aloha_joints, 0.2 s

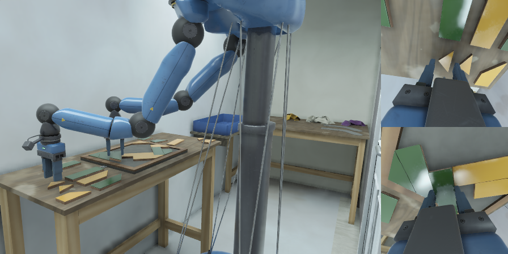R joints -45 38 55 0 -94 90, 482 190 34, 0 0 -100, -71 -71 0, 49. L joints 39 21 83 0 -104 -129, 453 518 27, 1 0 -100, -100 0 -1, 46. Torso joints 746. Base. Camera -450 1064 388, 51 -84 -18, -85 -52 2
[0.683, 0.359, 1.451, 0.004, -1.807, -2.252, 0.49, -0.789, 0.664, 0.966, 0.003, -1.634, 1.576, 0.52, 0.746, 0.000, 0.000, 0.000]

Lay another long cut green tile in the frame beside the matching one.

[0.683, 0.354, 1.436, 0.004, -1.786, -2.252, 0.49, -0.789, 0.667, 0.948, 0.003, -1.618, 1.575, 0.42, 0.746, 0.000, 0.000, 0.000]
